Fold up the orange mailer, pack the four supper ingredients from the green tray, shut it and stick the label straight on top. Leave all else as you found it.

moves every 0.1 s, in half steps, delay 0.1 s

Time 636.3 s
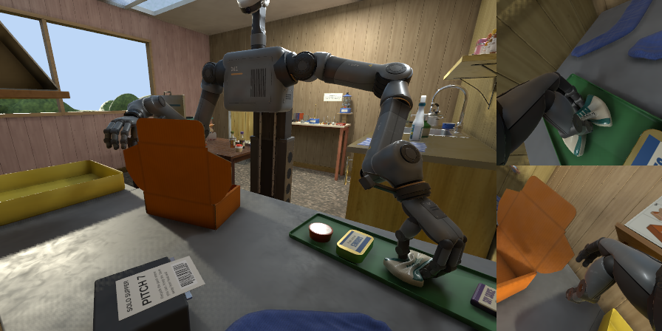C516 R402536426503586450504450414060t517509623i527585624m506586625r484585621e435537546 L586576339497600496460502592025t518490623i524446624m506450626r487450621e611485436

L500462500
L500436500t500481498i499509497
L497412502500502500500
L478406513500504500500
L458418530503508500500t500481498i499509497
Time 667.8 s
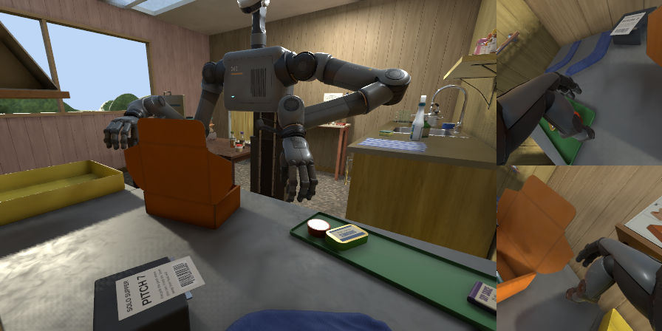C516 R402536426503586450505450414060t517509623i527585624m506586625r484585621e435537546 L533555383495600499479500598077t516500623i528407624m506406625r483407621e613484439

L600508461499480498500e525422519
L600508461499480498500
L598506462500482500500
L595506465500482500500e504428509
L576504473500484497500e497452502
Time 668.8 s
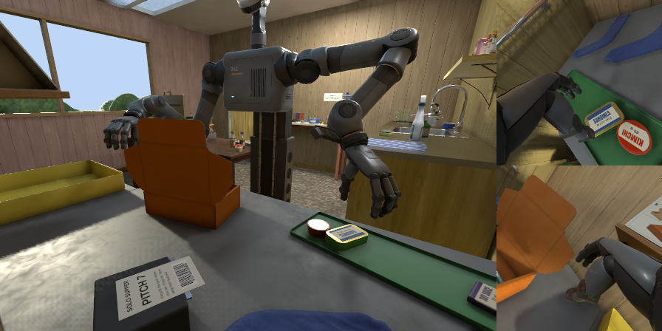C516 R402536426503586450504450414060t517509623i527585624m506586625r484585621e435537546 L567557370496600497457500590077t516500623i528407624m506406625r483407621e617460443

L496518501t500499500i500501500m500501500
L493538500
L490558500498498501500
L490572503
L490564502
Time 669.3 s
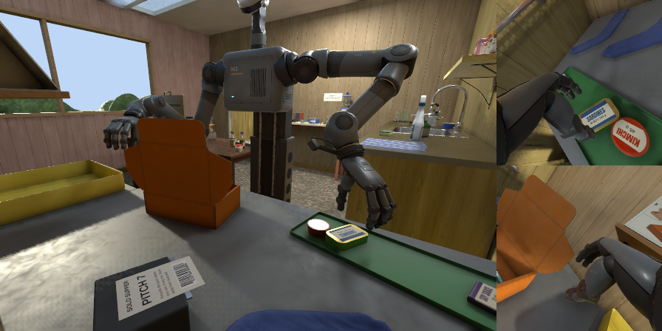C516 R402536426503586450504450414060t517509623i527585624m506586625r484585621e435537546 L565569370496600497456501590076t517499623i528407624m506407625r483407621e618476445

L492548503
L497536502
L500530503
L502518499
hold
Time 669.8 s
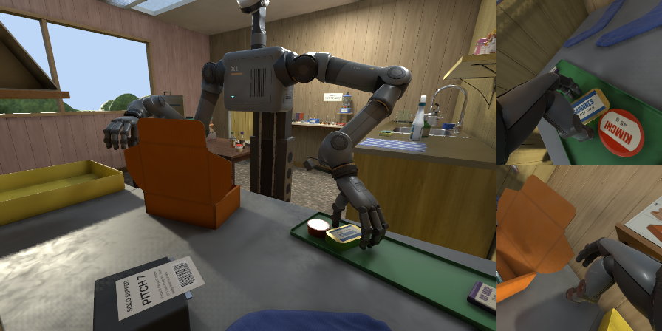C516 R402536426503586450504450414060t517509623i527585624m506586625r484585621e435537546 L564578371496600497457501590076t517499623i528408624m506407625r483407621e617486446

L500500500
hold
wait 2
Lt500493500i499507500m500505500r501506500
hold
Lt500494500i499507500m500505500r501505500
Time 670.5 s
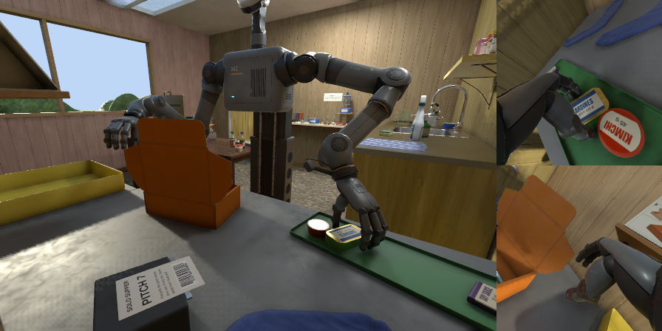C516 R402536426503586450504450414060t517509623i527585624m506586625r484585621e435537546 L564578371496600497457501590073t517498623i528409624m506408625r483408621e616487446

Lt500494500i499506500m500505500r500505500
Lt500495500i499506500m500505500r500505500
Lt500495500i499506500m500505500r500505500
Lt500501500i500500501m500505500r500505500
Lt500501500m500505500r500505500
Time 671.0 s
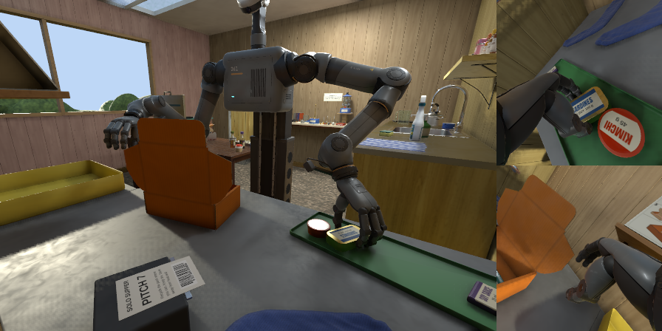C516 R402536426503586450504450414060t517509623i527585624m506586625r484585621e435537546 L564578371496600497457501590056t516490623i527419624m506417625r484417621e616487446

Lm500502500r500505500
Lt500492500i500504500r500500501
Lt501485499i499508499m500501499r500501500
Lt501481499i499510499m500504499r500503500
Lt501484499r500504499
Lt501483498i499510498m500506499
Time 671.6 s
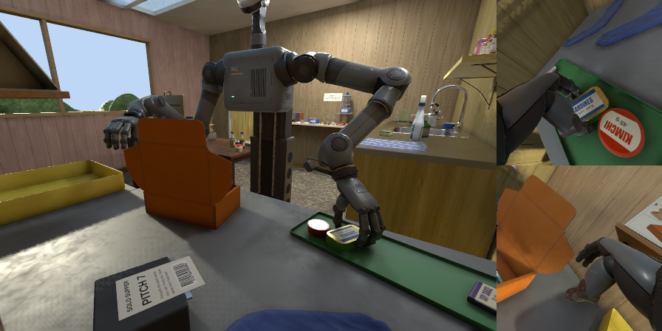C516 R402536426503586450504450414060t517509623i527585624m506586625r484585621e435537546 L564578371496600497457501590054t517489623i527420625m506419624r484420621e616487446

hold
Li499509499
hold
L500490500
L500472500
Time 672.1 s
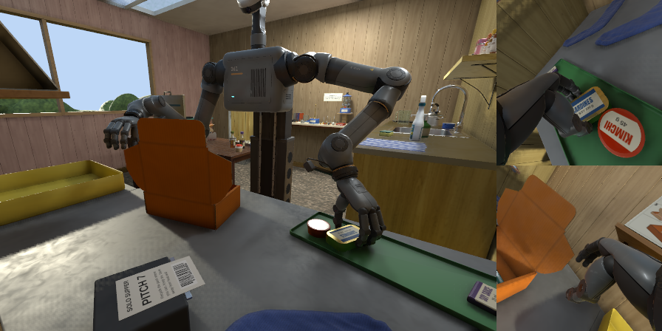C516 R402536426503586450504450414060t517509623i527585624m506586625r484585621e435537546 L564578371496600497457501590053t517490623i527420625m506420624r485421621e617486446

L503446500
L503422500e505414487
Re500500500 L492408506502502499500e499390481
L475406510500506500500e484382477
L446430524500514500500e481414479
